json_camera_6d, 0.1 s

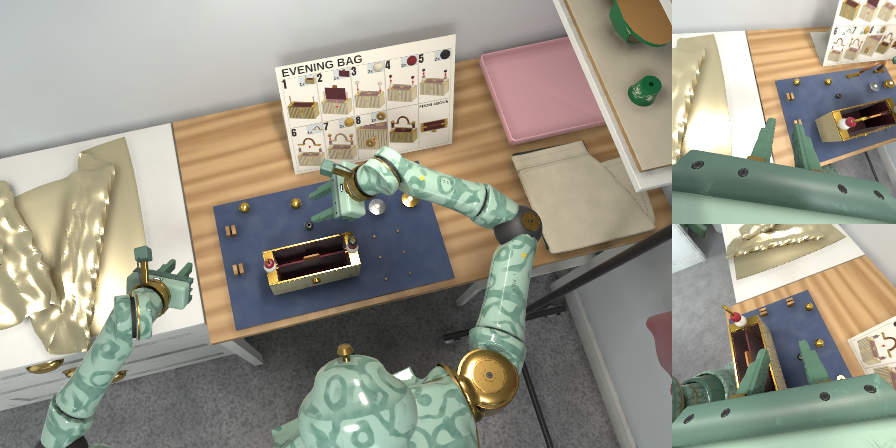R -40 -37 1241, -66 30 69, -10 -94 32, 42. L -316 88 1170, 13 -33 93, 98 18 -7, 24. Base. Camera 1386, 0 -31 -95
{"right": {"position": [-0.040, -0.037, 1.241], "rotation": [-0.748, -0.141, -0.648, -0.100, -0.942, 0.320], "gripper": 0.042}, "left": {"position": [-0.316, 0.088, 1.170], "rotation": [0.149, -0.925, -0.349, 0.981, 0.184, -0.068], "gripper": 0.024}, "base": [0.000, 0.000, 0.000]}

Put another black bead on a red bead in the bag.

{"right": {"position": [-0.063, -0.041, 1.293], "rotation": [-0.740, -0.061, -0.670, -0.202, -0.930, 0.308], "gripper": 0.042}, "left": {"position": [-0.315, 0.088, 1.169], "rotation": [0.149, -0.925, -0.350, 0.980, 0.185, -0.069], "gripper": 0.024}, "base": [0.000, 0.000, 0.000]}
